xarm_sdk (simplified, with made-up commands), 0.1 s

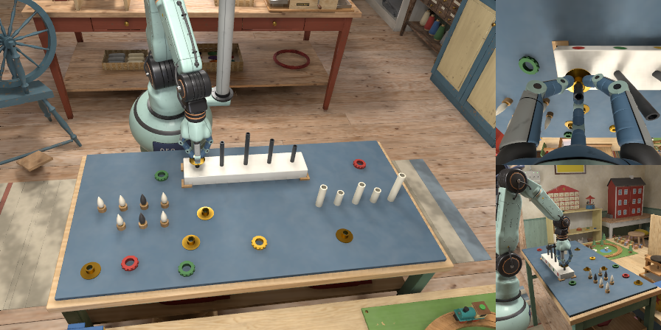R 295 86 98, 1 0 -100, 50 86 0, 16, tips 0 -16 146, 14 8 146, -14 8 146. Base. Camera 1187 59 913, -71 15 -69, 15 99 6
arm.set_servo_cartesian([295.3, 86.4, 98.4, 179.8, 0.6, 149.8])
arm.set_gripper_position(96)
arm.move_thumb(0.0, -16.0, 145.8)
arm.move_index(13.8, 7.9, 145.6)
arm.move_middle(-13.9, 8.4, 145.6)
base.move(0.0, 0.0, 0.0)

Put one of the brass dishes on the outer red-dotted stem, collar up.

arm.set_servo_cartesian([295.3, 86.3, 75.4, 180.2, 0.8, 149.7])
arm.set_gripper_position(8)
arm.move_thumb(0.0, -7.2, 141.7)
arm.move_index(3.0, 2.0, 139.7)
arm.move_middle(-2.2, 2.8, 139.6)
base.move(-0.1, -0.1, 0.0)
